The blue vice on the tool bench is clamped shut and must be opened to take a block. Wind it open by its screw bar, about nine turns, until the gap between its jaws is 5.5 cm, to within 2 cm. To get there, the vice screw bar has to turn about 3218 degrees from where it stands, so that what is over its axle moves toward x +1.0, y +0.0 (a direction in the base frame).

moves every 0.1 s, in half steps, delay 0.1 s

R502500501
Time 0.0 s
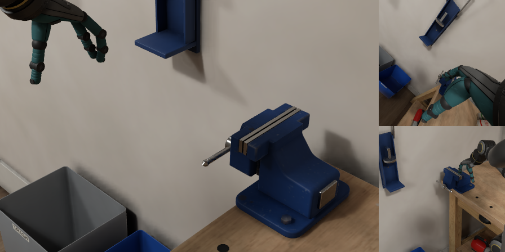C533 R457592434500600500570500572081t513490603i518589604m503590605e374560375

R511502510496500496500
R523504521488498489500
R539512538477498479500
R548520551469496473500
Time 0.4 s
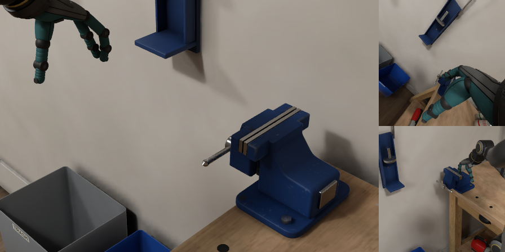C533 R460593436505600495569500572081t513490603i518589604m503590605e376559378

R552530560464496469500
R552536565463494466500
R552542566462494465500
R550546566462494465500
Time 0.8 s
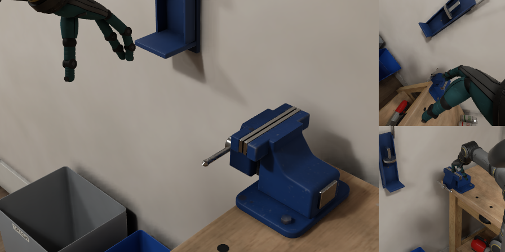C533 R467597444519596479568503573081t513490603i518589604m503590605e381559384

R548550565460494464500
R549552563462494465500
R548554560460494464500
R548556560462494465500
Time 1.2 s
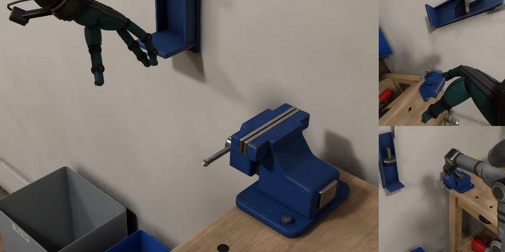C533 R475604453536584460567506574081t513490603i518589604m503590605e388560393

R549556558462494465500
R550558557462494465500
R552558553460494464500
R553560549461494462500
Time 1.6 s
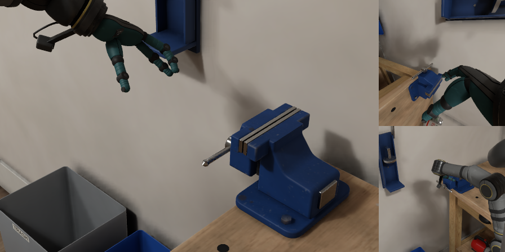C533 R483613461551566445566510574081t513490603i518589604m503590605e395563404

R557560547461494462500
R558560545460494464500
R561560540460494464500
R563560534460494464500
